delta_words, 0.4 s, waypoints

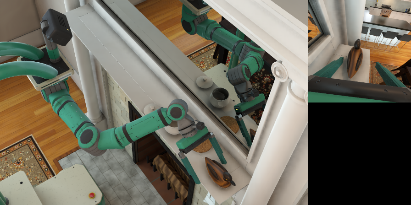R 218 1385 757, 47 64 -60, -79 0 -62, 128. Camera 1421, 0 78 62, 100 0 0

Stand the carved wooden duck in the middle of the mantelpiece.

R right 38 down 9 near 17 tipnear 1 cw 1 tipright 1
